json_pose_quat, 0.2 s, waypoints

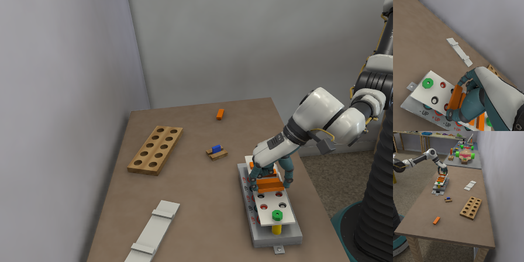R 627 -299 115, 0 0 -100, 64 -77 0, 41, tips 16 8 124, 16 82 126, 6 45 63, -10 43 56, -22 42 51. Base. Camera 1154 -41 667, -62 -56 -55, -62 78 -10
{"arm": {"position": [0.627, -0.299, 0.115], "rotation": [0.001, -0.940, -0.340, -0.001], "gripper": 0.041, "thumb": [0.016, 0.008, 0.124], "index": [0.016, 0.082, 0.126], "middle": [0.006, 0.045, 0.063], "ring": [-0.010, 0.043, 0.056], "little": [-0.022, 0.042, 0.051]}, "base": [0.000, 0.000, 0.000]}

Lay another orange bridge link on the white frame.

{"arm": {"position": [0.627, -0.299, 0.113], "rotation": [-0.003, -0.942, -0.336, 0.000], "gripper": 0.025, "thumb": [0.017, 0.026, 0.123], "index": [0.017, 0.064, 0.124], "middle": [0.006, 0.045, 0.062], "ring": [-0.011, 0.043, 0.056]}}
